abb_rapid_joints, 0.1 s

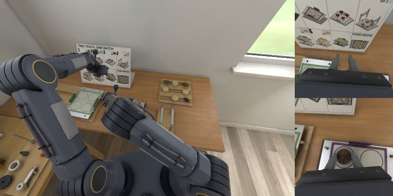R joints -66 79 -34 75 -5 29 59, 510 188 35, 49 0 -87, -1 -100 0, 45. L joints 0 38 -10 78 -5 33 -18, 655 282 176, 49 -9 -87, -17 -98 0, 28. Torso joints 573. Base. Camera 47 1 718, 60 -1 -80, -1 -100 0
T_ROB_R: MoveAbsJ [-66.2,78.9,-33.6,74.8,-5.3,28.7,58.6], vmax, fine, tool0;
T_ROB_R: g_MoveTo 44.8;
T_ROB_L: MoveAbsJ [0.1,37.6,-10.2,78.2,-5.3,33.5,-18.2], vmax, fine, tool0;
T_ROB_L: g_MoveTo 28.4;
Set_torso [573.0];
Set_base [0.0,0.0,0.0];

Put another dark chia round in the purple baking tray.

T_ROB_R: MoveAbsJ [-66.3,78.9,-33.5,74.9,-5.3,28.8,58.6], vmax, fine, tool0;
T_ROB_R: g_MoveTo 63.8;
Set_base [0.1,-0.1,0.0];
